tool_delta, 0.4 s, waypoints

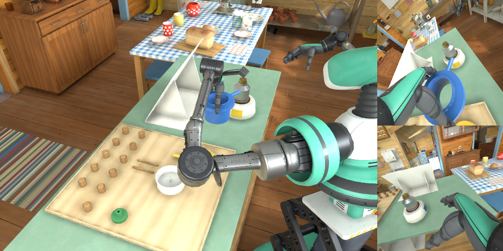R 506 656 1274, -57 65 -50, -68 -4 73, 96, tips 15 -12 123, 21 106 124, 4 106 125, -13 107 122, -28 104 102. L 110 639 936, 5 100 -3, -13 -3 -99, 96, tips 16 24 117, 21 -117 118, 4 -116 120, -13 -113 119, -28 -108 100. Base. Camera 858, 0 63 78, 100 0 0

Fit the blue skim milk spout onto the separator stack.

R500500500500499500500t500500500 L541403475502501473500t496484505i499515506m502509502r502511503l500500500 B500500500
